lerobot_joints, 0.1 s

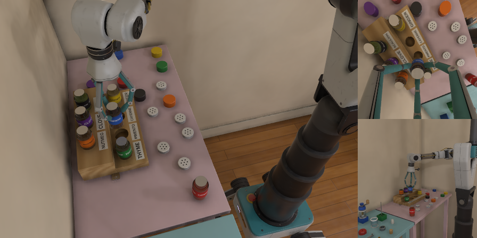R joints 84 43 -90 104 83 -84 -61, 596 -177 158, 5 3 -100, -53 85 0, 37, tips 0 -24 198, 22 13 199, -21 13 199. Torso joints 467. Base. Camera 528 386 796, -14 -60 -79, -97 22 0
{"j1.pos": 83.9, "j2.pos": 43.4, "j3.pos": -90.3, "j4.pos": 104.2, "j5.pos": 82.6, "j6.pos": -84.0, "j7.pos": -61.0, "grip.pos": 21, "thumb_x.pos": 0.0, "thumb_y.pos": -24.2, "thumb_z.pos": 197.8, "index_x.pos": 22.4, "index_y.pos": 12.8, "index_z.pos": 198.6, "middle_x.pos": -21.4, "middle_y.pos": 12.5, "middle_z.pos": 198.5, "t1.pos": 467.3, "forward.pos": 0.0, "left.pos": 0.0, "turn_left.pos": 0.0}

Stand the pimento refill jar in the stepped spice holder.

{"j1.pos": 81.7, "j2.pos": 44.1, "j3.pos": -93.2, "j4.pos": 103.7, "j5.pos": 80.2, "j6.pos": -80.3, "j7.pos": -61.6, "grip.pos": 13, "thumb_x.pos": 0.0, "thumb_y.pos": 3.6, "thumb_z.pos": 188.4, "index_x.pos": -14.1, "index_y.pos": -8.4, "index_z.pos": 182.7, "middle_x.pos": 14.3, "middle_y.pos": -8.6, "middle_z.pos": 182.8, "t1.pos": 465.4, "forward.pos": 0.0, "left.pos": 0.0, "turn_left.pos": 0.0}
